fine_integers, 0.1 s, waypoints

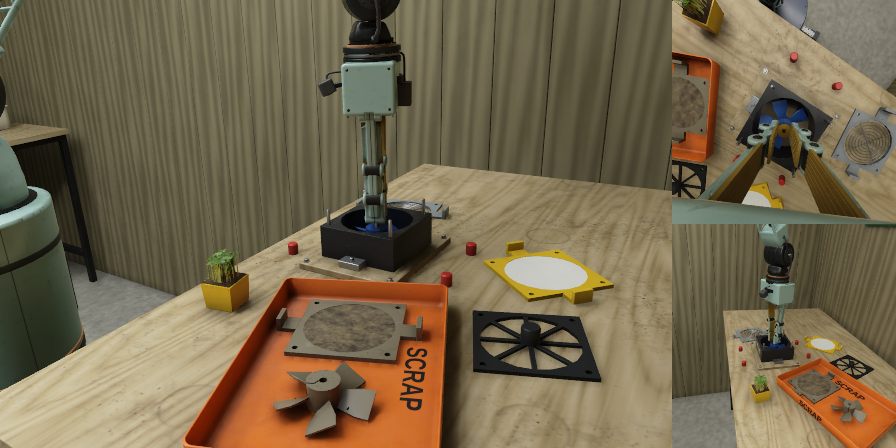R 428 -531 92, 0 0 -100, 91 40 0, 24. Base. Camera -371 -1000 408, 77 53 -35, 55 -83 -5
42758,-53091,9189,-17137,-26320,60,2378,0,0,0

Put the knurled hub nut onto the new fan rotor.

42868,-53247,8989,-17139,-26321,61,0,-13,-1,-1
